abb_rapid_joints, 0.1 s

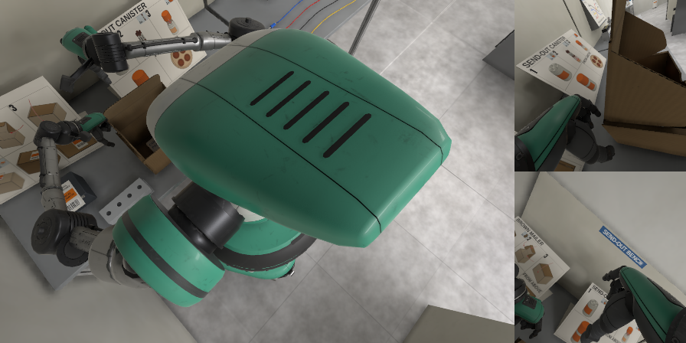R joints 73 13 -65 100 20 -89 62, 542 68 1280, 38 4 -92, 92 10 38, 72, tips 15 -12 123, 15 106 124, 7 43 74, -9 40 66, -21 39 59. L joints 58 34 -67 57 105 -59 -49, 548 150 987, -19 -16 -97, -52 85 -4, 40, tips 15 -9 124, 15 -85 126, 6 -43 74, -10 -40 66, -21 -39 59. Torso joints 447. Base. Camera -105 125 1846, 21 -25 -94, -72 -69 2
T_ROB_R: MoveAbsJ [73.0,13.2,-64.8,99.6,20.0,-88.6,61.8], vmax, fine, tool0;
T_ROB_R: g_MoveTo 71.9;
T_ROB_R: Set_thumb [14.9,-12.3,123.0];
T_ROB_R: Set_index [15.0,105.9,123.6];
T_ROB_R: Set_middle [6.6,43.2,74.4];
T_ROB_R: Set_ring [-9.5,40.2,65.6];
T_ROB_R: Set_little [-21.5,38.5,59.1];
T_ROB_L: MoveAbsJ [57.8,33.9,-67.0,57.0,105.2,-59.5,-48.9], vmax, fine, tool0;
T_ROB_L: g_MoveTo 39.7;
T_ROB_L: Set_thumb [15.1,-9.1,124.4];
T_ROB_L: Set_index [14.7,-84.5,125.7];
T_ROB_L: Set_middle [5.7,-43.1,73.8];
T_ROB_L: Set_ring [-9.5,-40.0,66.1];
T_ROB_L: Set_little [-21.4,-38.6,59.4];
Set_torso [446.6];
Set_base [0.0,0.0,0.0];

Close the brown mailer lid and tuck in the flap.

T_ROB_R: MoveAbsJ [72.7,10.6,-67.5,96.4,18.2,-92.0,67.7], vmax, fine, tool0;
T_ROB_R: g_MoveTo 72.3;
T_ROB_R: Set_thumb [14.9,-12.3,123.1];
T_ROB_R: Set_index [15.1,106.2,123.3];
T_ROB_R: Set_middle [6.6,43.1,74.4];
T_ROB_R: Set_ring [-9.5,40.3,65.5];
T_ROB_R: Set_little [-21.2,38.7,58.5];
T_ROB_L: MoveAbsJ [57.8,33.9,-67.1,57.2,105.1,-59.3,-48.6], vmax, fine, tool0;
T_ROB_L: g_MoveTo 39.8;
T_ROB_L: Set_thumb [15.2,-9.3,124.4];
T_ROB_L: Set_ring [-9.6,-40.0,66.2];
T_ROB_L: Set_little [-21.0,-38.7,58.7];
